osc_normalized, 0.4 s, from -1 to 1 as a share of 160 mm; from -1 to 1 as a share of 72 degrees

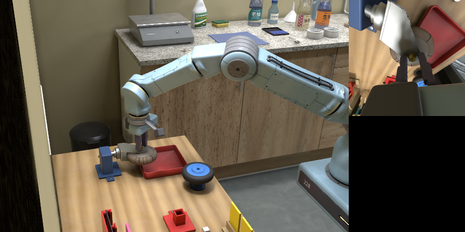R 639 -317 101, 0 0 -100, -75 -66 0, 23. Base. Camera 904 829 795, -28 -85 -45, -95 31 2

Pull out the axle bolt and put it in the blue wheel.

[0.011, -0.052, 0.005, -0.001, 0.000, -0.691, 0.37, 0.000, 0.000, 0.000]
